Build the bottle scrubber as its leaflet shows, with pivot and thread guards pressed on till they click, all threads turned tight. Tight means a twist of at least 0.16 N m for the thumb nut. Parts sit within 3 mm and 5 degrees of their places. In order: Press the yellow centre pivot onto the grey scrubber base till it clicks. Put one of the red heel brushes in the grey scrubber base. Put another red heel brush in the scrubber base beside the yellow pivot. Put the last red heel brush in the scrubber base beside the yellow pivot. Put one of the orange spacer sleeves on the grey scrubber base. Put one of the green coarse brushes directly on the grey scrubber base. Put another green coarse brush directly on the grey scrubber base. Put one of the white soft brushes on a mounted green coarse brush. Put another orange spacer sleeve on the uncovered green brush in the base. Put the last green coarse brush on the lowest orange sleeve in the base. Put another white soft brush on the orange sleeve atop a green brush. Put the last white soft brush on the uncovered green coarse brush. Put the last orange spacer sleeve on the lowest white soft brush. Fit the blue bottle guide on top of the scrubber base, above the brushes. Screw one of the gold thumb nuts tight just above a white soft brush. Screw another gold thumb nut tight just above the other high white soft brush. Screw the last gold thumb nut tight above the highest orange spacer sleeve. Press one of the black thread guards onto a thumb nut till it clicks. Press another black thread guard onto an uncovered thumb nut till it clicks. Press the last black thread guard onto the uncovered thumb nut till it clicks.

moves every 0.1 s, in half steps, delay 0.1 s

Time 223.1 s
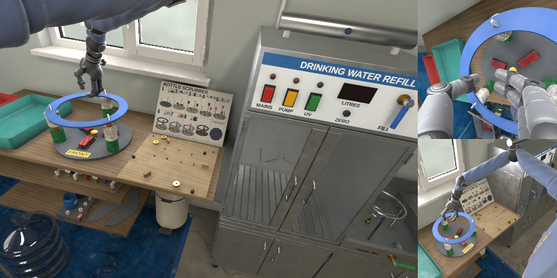C534 R370618515463591517584541463031t500473676i515526677m485526677e474495431

R599498485494484484500
R602498485494482484500i500501500m500501500
R602500482492482483500
R599498485494484484500
R599498485494484484500e522498486
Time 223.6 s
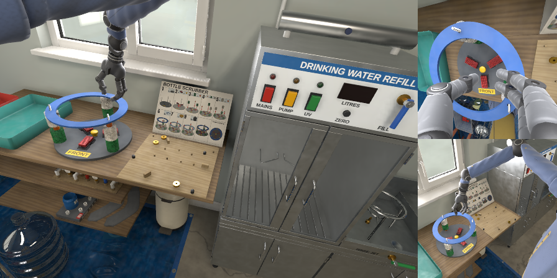C534 R398618511474596507593527475035t500471677i515528678m485528678e481488426

R601500484495484482500
R601500484497484483500e527502482
R598500484497484483500e526506484
R599504482497484483500
R597514486497484483500e518508488
